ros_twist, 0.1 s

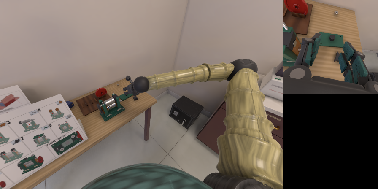R 696 -55 930, 72 24 -65, 31 -95 -1, 54. Camera 133 -20 1360, 74 -17 -65, -23 -97 0

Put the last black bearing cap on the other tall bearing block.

twist: {linear: {x: 0.070, y: -0.157, z: -0.147}, angular: {x: -0.01, y: -0.05, z: -0.30}}
gripper: {position: 0.054}
